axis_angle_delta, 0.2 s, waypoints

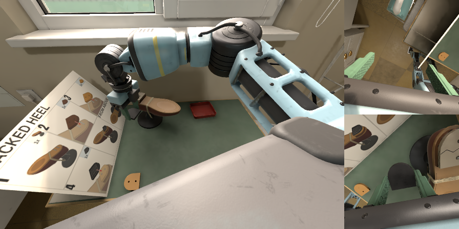R 489 9 1065, 0 0 -100, 76 -65 0, 52. L 334 370 1243, 0 0 -100, 0 -100 0, 110. Base. Head -21 48. Camera 124 -28 1412, 63 -24 -74, -36 -93 0

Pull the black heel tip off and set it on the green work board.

right position: -2.8 0.9 -3.9; rotation: 0.68 0.74 -0.02 0.2; gripper: 4.0
left position: 0.0 0.0 0.0
base: 0.0 0.0 0.0
head: 0.1 0.0
